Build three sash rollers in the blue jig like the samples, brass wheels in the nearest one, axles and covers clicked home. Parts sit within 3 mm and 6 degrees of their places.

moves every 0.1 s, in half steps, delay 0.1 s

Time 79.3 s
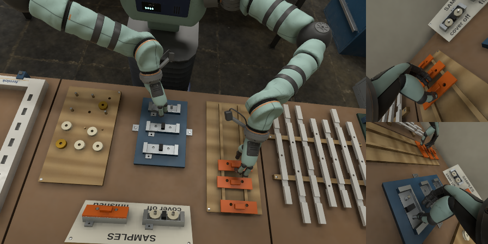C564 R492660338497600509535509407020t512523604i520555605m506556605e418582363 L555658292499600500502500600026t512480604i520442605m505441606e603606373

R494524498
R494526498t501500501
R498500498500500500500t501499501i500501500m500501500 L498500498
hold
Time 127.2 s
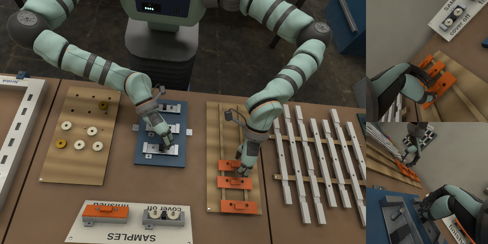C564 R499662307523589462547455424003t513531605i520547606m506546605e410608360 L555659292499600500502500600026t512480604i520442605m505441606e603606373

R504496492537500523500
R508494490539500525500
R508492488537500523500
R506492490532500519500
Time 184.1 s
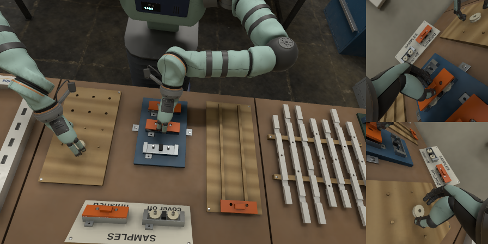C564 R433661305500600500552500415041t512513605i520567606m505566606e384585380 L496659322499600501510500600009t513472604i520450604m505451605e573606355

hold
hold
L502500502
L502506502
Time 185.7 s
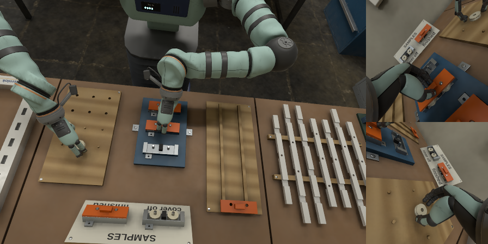C564 R433664305500600500552500415032t512518605i520563606m505562606e384586379 L496660322499600501510499600011t513474604i520450604m505451605e573606355

R502502504i500494500m500494500 L502484504t500502500i500497500m500497500
Rt500502500i500494500m500494500 L502478504t500504500i500497500m500496500
Rt501503499i499498499m500499499 L500478502t500503500i500497500m500494500
Rt501508498i499497499m500498499 L500484502t500503500i500496500
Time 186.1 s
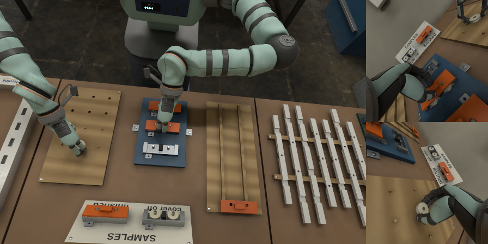C564 R433665305500600500552500415025t512520605i521558606m505558606e384587379 L496658322499600501510500600015t513476604i520447604m505448605e573604355

Rt501513497i499496498m500497498 Li500496501m500496501
Rt501513497i499495499m500496498
Ri499494498m500495498 Lt500501501
R502498502 L504498498m500499500
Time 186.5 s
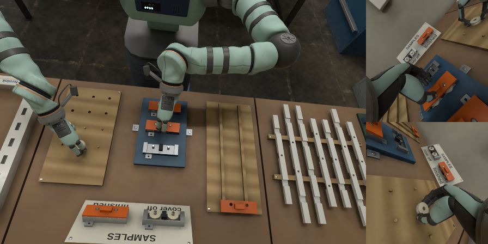C564 R432665305500600500552500415024t513521604i520558605m506557605e384587379 L496655322499600501510500600024t512479604i520442605m505442605e573603355

R502488502 L518494482
R506478502i499494499 L537490463
R522462503 L557492445500498500500
R542452503e522472493 L572496430
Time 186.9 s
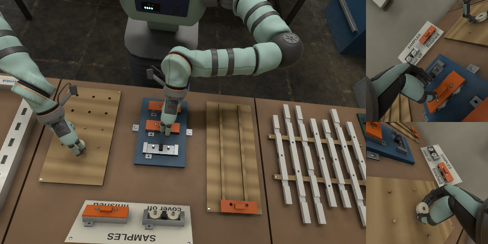C564 R433664305500600500552500415023t512521604i520558605m506557605e384586379 L500655318499600501510499600025t512480605i520442605m505441605e576603356

R572462504e545468477 L580498424498498500500
R598480502e563478461 L580498422498498500500
R606492500e571486458 L578498422
R606496500e581486458 L578496422498498500500
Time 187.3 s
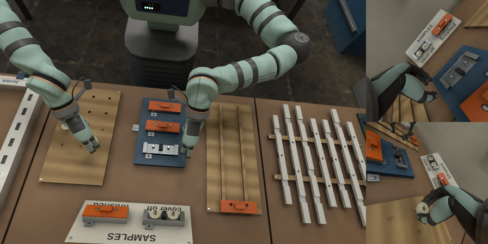C564 R447657305500600500552500415023t512521604i520558605m506557605e392579376 L516655301500600501508499600025t512479605i520442605m505441605e584606360

R606498502e581492462 L576496424498496500500
R606496502e585496466 L576496424
R606498502 L576498424498498500500
R604498502 L576498422498498500500
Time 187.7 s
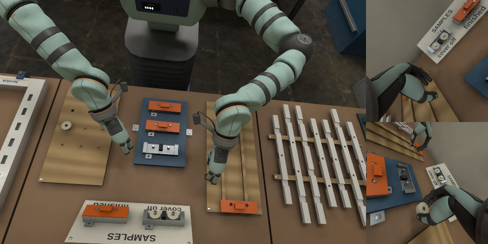C564 R470656305500600500552500415023t512521604i520558605m506557605e410576368 L533655283499600501507499600025t512479605i520442605m505441605e587608361

R602496502 L574498422498498500500
R598498502 L568502428498498500500
R580500504 L551512445
R554502503e550514491 L533520467498498498500
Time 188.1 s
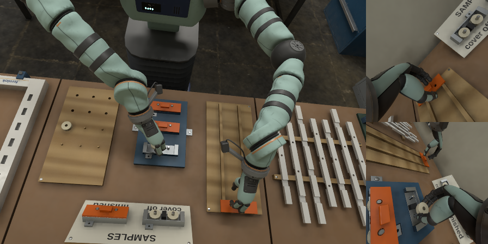C564 R493657304500600500552500415023t512521604i520558605m506557605e428578363 L550655266499600501505499600025t512479605i520442605m505441605e581611358

R528500503 L512514484
hold
hold
hold
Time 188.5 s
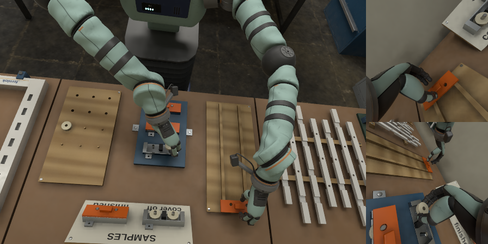C564 R502657304500600500552500415023t512521604i520558605m506557605e435579363 L555659261499600500505500600025t512479605i520442605m505441605e576613356

hold
hold
R496498502 L496496506
R494498502 L494496508
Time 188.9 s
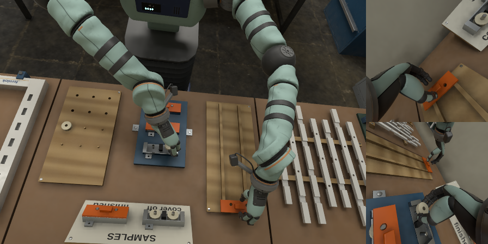C564 R501657304500600500552500415023t512521604i520558605m506557605e435579363 L555659261500600500505500600025t512479605i520442605m505441605e576613356

R494498502
hold
hold
hold
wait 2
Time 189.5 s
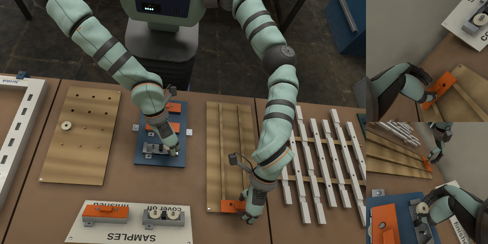C564 R501657304500600500552500415023t512521604i520558605m506557605e434579363 L554659261500600500505500600025t512479605i520442605m505441605e576613356

hold
hold
R498496506
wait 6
R498502504
R500506504
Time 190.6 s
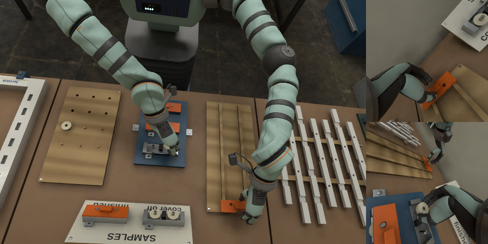C564 R501657304500600500552500415023t512521604i520558605m506557605e434579363 L554659261500600500505500600025t512479605i520442605m505441605e576613356

R500506504500500498500
R498504504
R498504504
R498504504
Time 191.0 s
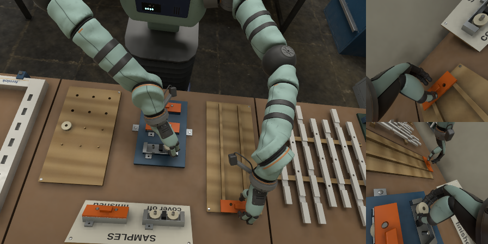C564 R501659305501600500552500415023t512521604i520558605m506557605e434580362 L554659261500600500505500600025t512479605i520442605m505441605e576613356

R498504504
R498504504
hold
R498498504
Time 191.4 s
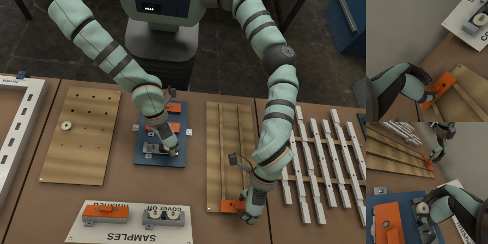C564 R501661305501600500552500415023t512521604i520558605m506557605e435580362 L554659261500600500505500600025t512479605i520442605m505441605e576613356

hold
hold
R498500504t500506499i500497500m500498500
Rt500499500i500499500m500499500
Ri500501500m500501500
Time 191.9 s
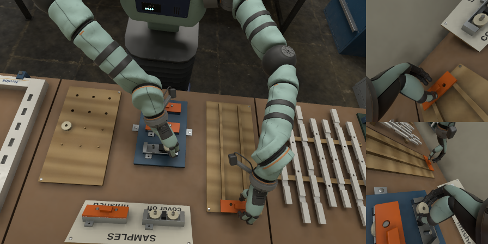C564 R501661305501600500552500415024t512521604i520558606m506557605e435581362 L554659261500600500505500600025t512479605i520442605m505441605e576613356

Rt500498500i500502500m500502500
R498490504t500498500i500502500
R498482504t500497500i500503500m500503500
R498478504t501493500i500507500m500507500
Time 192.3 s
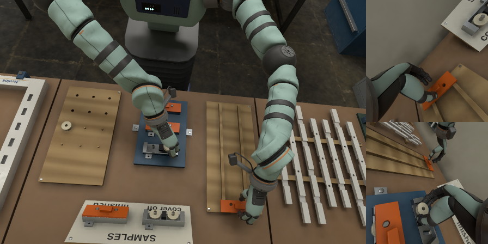C564 R501660305501600500552500415028t512519604i520560606m506559605e435580362 L554659261500600500505500600025t512479605i520442605m505441605e576613356

R492478504
R464484509
R432492516500504500500 L498496504
R407494522500506500500e436476517
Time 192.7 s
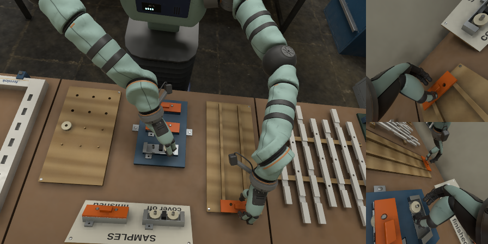C564 R496657306501600500552499415041t513513604i520566606m506566605e431578363 L554659261499600500505500600025t512479605i520442605m505441605e576613356

R397496524500506500500e427476522
R395498526500508500500e427482524
R395500524500508502500e423492526
R393498524502508502500e417500530
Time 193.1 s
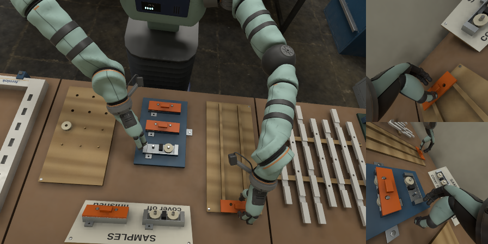C564 R477656310501600499548499412041t513513604i520567606m506566605e415572368 L554659261500600500505500600025t512479605i520442605m505441605e576613356

R393498524502508500500e407514536
R393498524500508500500e413516540
R393500524500508502500e423514544
R395498524502508502500e425520548
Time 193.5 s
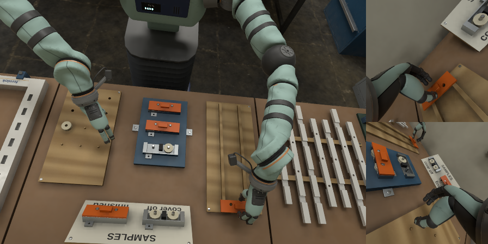C564 R450656314501600499542499409041t513513604i520567606m506566605e395573377 L554659261500600500505500600025t512479605i520442605m505441605e576613356

R397500524502508500500
R397500524500508500500e435524556
R403506522500506502500e443530553
R428516516502504502500
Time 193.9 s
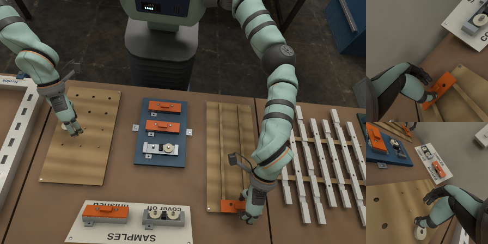C564 R428657319501600499536499407041t513513604i520567606m506566605e378577390 L554659261500600500505500600025t512479605i520442605m505441605e576613356

R456524511502504500500
R482516506
hold
R502498502
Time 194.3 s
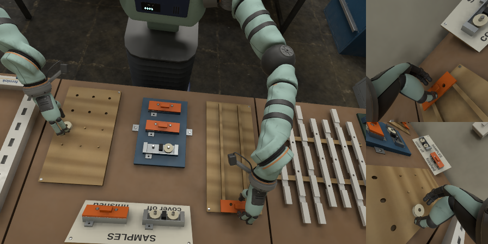C564 R419661321501600500535500406041t513513604i520567606m506566605e372581396 L554659261500600500505500600025t512479605i520442605m505441605e576613356

hold
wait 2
R504496500
hold
hold
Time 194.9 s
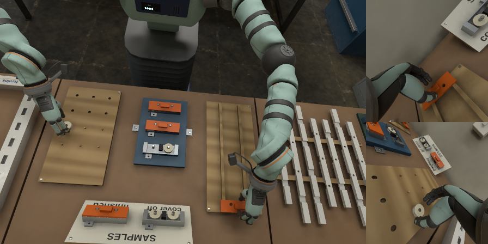C564 R419661321501600500534500406041t513513604i520567606m506566605e373581395 L554659261500600500505500600025t512479605i520442605m505441605e576613356

hold
R502506502498500502500t500506500i500494500m500495500
R502514504
R502516504t500506500i500494500m500495500
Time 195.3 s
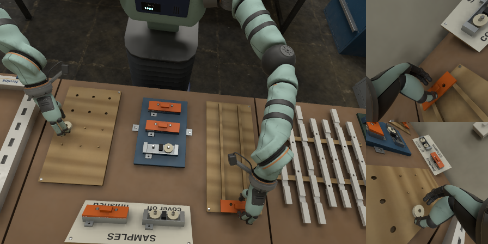C564 R419661321501600500535500406041t513513604i520567606m506566605e373582395 L554659261500600500505500600025t512479605i520442605m505441605e576613356

R500512502t500505500i500493500m500495500
R500508502t500504500i500493500m500495500
R500504502t500504500i500493500m500495500
Rt500499500i500498500m500494500
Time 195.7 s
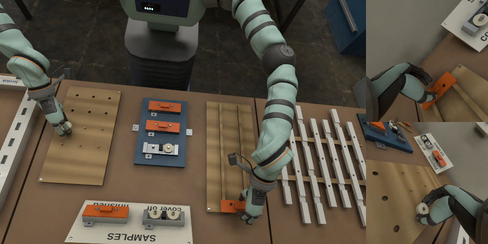C564 R420665321500600499534499406026t513520605i520558606m506559606e373583394 L554659261500600500505500600025t512479605i520442605m505441605e576613356

Rt500504499i499496499m500498499
Rt501509498i499495498m500498498
Rt501514497i499494498m499497498
R502496502t501513497
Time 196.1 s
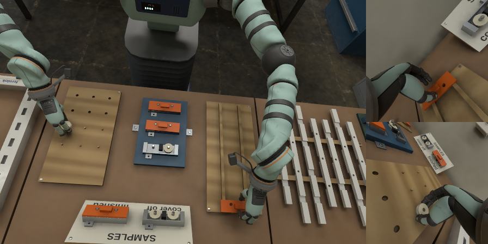C564 R420665321500600499534499406025t513519605i520555606m506557606e373584394 L554659261500600500505500600025t512479605i520442605m505441605e576613356

R502488502m500496499
R504478502
R520462498m500495499
R542450493
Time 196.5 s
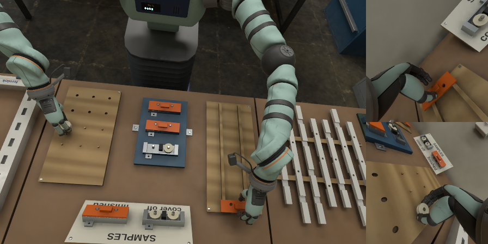C564 R420664320500600499535499406023t513521604i520556606m505557605e373583394 L554659261500600500505500600025t512479605i520442605m505441605e576613356

R574462486
R598482480e560484435
R607494478e570488430
R609496479e574496432
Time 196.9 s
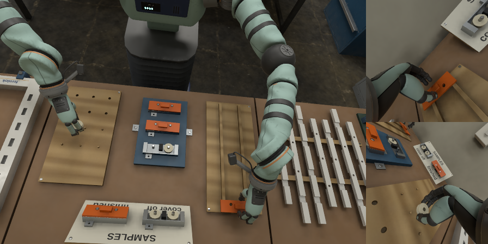C564 R431657318500600500534500406023t513521604i520556606m505557605e380578387 L554658261500600500505500600025t512479605i520442605m505441605e576613356

R607498478e580498436
R607496478
R607496478
R607496478
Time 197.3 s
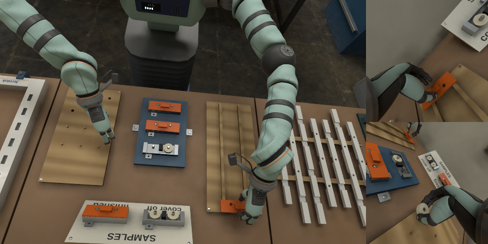C564 R458657312500600500534500406023t513521604i520556606m505557605e397577373 L554659261500600500505500600025t512479605i520442605m505441605e576613356

R604498480
R600498480
R582500484
R558502489e556516483
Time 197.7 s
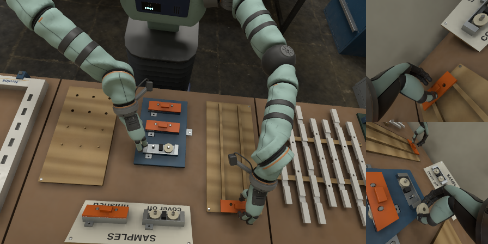C564 R479657307500600500534500406023t513521604i520556606m505557605e417579365 L554659261500600500505500600025t512479605i520442605m505441605e576613356

R528500495e530508493
R506498500
hold
hold
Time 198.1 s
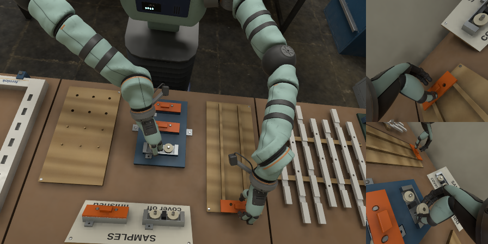C564 R490657305500600500535500406023t513521604i520556606m505557605e424580363 L554659261500600500505500600025t512479605i520442605m505441605e576613356

hold
hold
R496496502
hold
hold
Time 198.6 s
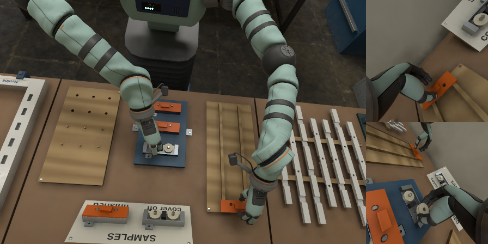C564 R489657305500600499535500406023t513521604i520556606m505557605e424580363 L554659261500600500505500600025t512479605i520442605m505441605e576613356

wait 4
R498502504
R498506506500500498500
R498506504
R498504504
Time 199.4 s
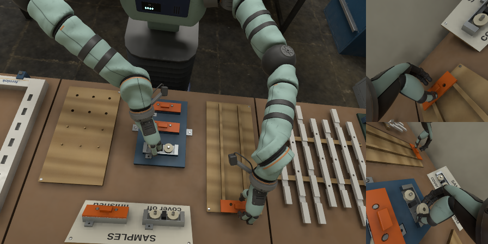C564 R489658305500600500534499406023t513521604i520556606m505557605e424581363 L554659261500600500505500600025t512479605i520442605m505441605e576613356

R498504504
R498504504
R498504502
R498504502
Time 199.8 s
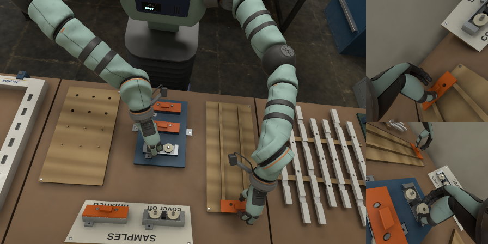C564 R489660305501600500535499406023t513521604i520556606m505557605e424582362 L554659261500600500505500600025t512479605i520442605m505441605e576613356

hold
hold
hold
R500498504t500505499i499497499m500497499 L500504506t500494500i500505500m500505500
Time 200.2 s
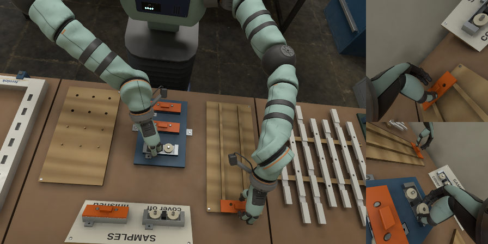C564 R489661305501600500535499406023t513521604i520556606m505557605e424582362 L554659261500600500505500600025t512479605i520442605m505441605e576613356

Rt501500500i500499500m500499500 L500510506
R498500502t500499500i500501500m500501500 L500512504t500494500i500505500m500505500
R498498502t500499500i500502500m500502500 L498510504t500496500i500505500m500505500
R498490504t500498500i500503500m500503500 L498504504t501495498i500502499m500502499
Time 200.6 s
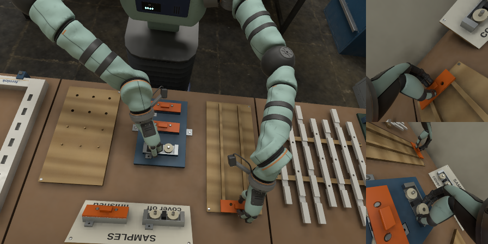C564 R489661305501600500535499406026t513519604i520557606m505557605e424583362 L554662261500600500505500600015t512474605i520447605m505446605e576614356

R498482504t500498500i500503500m500504500 L498500504t500498500i500502500m500502500
R498478502t500492500i500509500m500508500 Lt500496498i500502499m500502499
R500478502t500494500 Lt501491498i499505499m500504499
R500484504 Lt501486496i499507498m500506498
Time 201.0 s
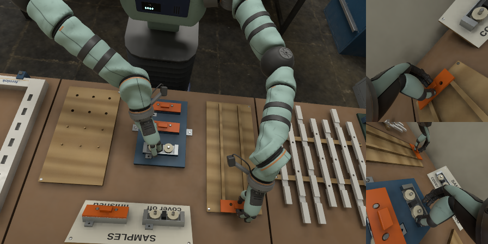C564 R489658305501600500534499406036t513515604i520563606m505564605e423581363 L554662261499600500505500600011t513472604i520448605m505448605e576615356

L500498504t501486496
Li499507498m500506498
hold
R496496502t500498500i500502500m500502500 L498496504t501490496i499506498
R476492509t500492500i500508500m500507500 L498488504t501491497i499505498m499504498
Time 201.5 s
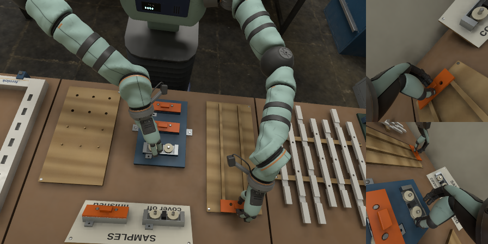C564 R489657305501600500535499406042t513512604i520567606m505567605e423580363 L554662261500600500505500600009t513471604i520449605m506449605e576615356

R452486519t500487500i500513500m500513500 L496476506t501492498i499504499
R423480528500496500500t500483500i500517500m500517500 L480458518t501491497
R405478534502494500500t500484499i500516499m500517500e419480534 L459450533t501487496i499506498m500505498
R397478538502496500500 L435462551e520478508
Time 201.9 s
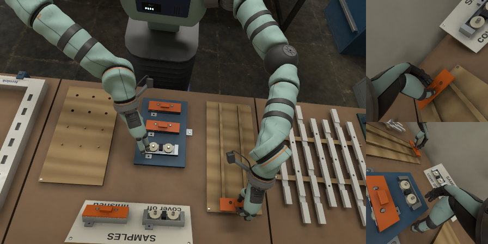C564 R477654309501600499536499407072t512497605i521583606m505582606e413578366 L551657263500600500505500600010t513471604i520449605m505449605e577613357

R397478538500496500500t500495499 L416482564t501488496e514482506
R395478536500494500500 L408492568e504486504
R395480536502494502500 L408500570
R397480536502494502500 L408498568
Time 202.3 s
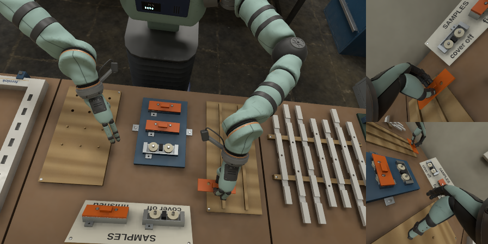C564 R454650317501600499540499408081t512490603i520589604m505590606e393574378 L534654276500600499504501600010t512471604i520449605m505449605e582608358

R403480536502494500500 L408496568
R419484530 L406496568
R441488523 L408498568
R470492511500498502500 L410498566
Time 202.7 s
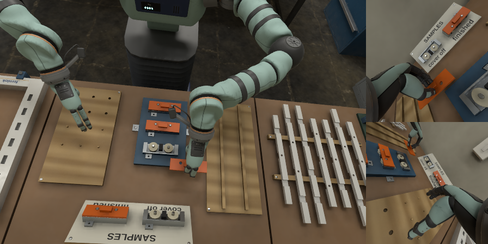C564 R435646323501600500543499410081t512490603i520589604m505590606e378575393 L513654291500600499504501600010t512471604i520449605m506449605e578607357

L416500564
L435504550
L455510537
L475506521
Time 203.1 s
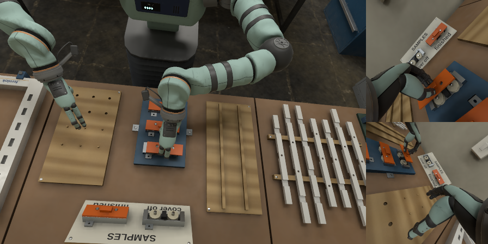C564 R433646324501600500544499410081t512490603i520589604m505590606e375576396 L497655302500600500504500600009t512471604i520449605m506449605e569606354

L494500508
hold
hold
hold
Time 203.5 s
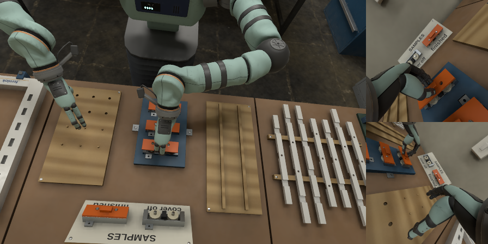C564 R433646324501600500544500410081t512490603i520589604m505590606e375576396 L495656304500600500505500600009t512471604i520449605m506449605e567606353

hold
R502496502 L504496500
R504496502 L506496498
hold
hold
